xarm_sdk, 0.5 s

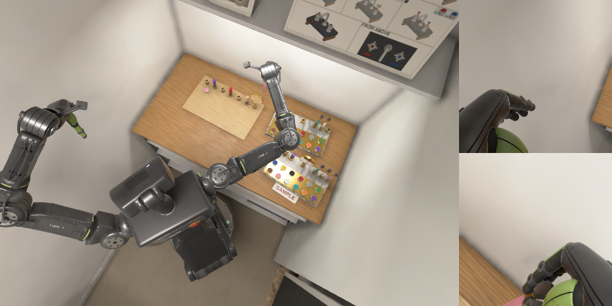R 397 -668 250, 0 0 -100, 67 -74 0, 2, tips 16 37 124, 23 53 125, 6 55 125, -10 42 56, -22 42 51. L 401 128 535, 0 0 -100, -100 0 0, 96, tips 15 12 123, 21 -106 124, 4 -106 125, -13 -107 122, -28 -104 102. Base. Camera -180 -152 1304, 28 -15 -95, -48 -88 0
right.set_servo_cartesian([396.7, -667.5, 249.6, 179.9, -0.2, 42.1])
right.set_gripper_position(19)
right.move_thumb(15.5, 36.8, 123.8)
right.move_index(23.5, 52.6, 125.4)
right.move_middle(5.6, 55.2, 125.3)
right.move_ring(-9.9, 42.3, 55.9)
right.move_little(-21.8, 42.2, 50.6)
left.set_servo_cartesian([400.7, 128.3, 534.8, 180.0, -0.3, -90.2])
left.set_gripper_position(850)
left.move_thumb(15.0, 12.0, 123.1)
left.move_index(21.1, -105.6, 124.2)
left.move_middle(4.0, -106.2, 125.3)
left.move_ring(-12.5, -106.9, 121.5)
left.move_little(-28.1, -104.4, 102.2)
base.move(0.0, 0.0, 0.0)

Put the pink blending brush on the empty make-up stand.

right.set_servo_cartesian([297.9, -745.3, 269.1, 180.0, -0.1, 34.6])
right.set_gripper_position(0)
right.move_thumb(16.4, 50.8, 118.6)
right.move_index(21.5, 44.8, 122.5)
right.move_middle(5.4, 46.9, 121.4)
right.move_ring(-10.0, 42.6, 55.8)
right.move_little(-21.4, 42.2, 50.4)
left.set_servo_cartesian([400.7, 128.2, 534.8, 180.0, -0.2, -90.2])
